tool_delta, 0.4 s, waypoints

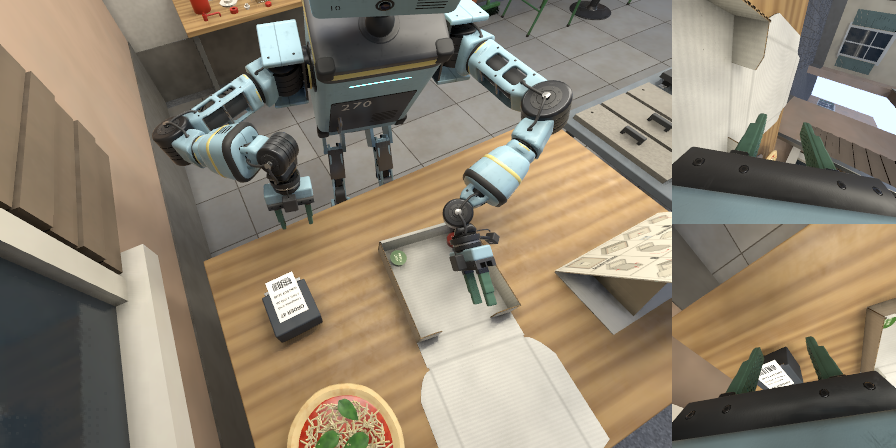R -132 672 417, 5 98 -21, 98 -1 19, 60. L 312 714 216, 21 37 -91, 13 -93 -35, 48. Base. Camera 835, -4 86 52, 100 4 0

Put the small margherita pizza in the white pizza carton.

R499500501500500500500 L498500506497496506500 B500500500
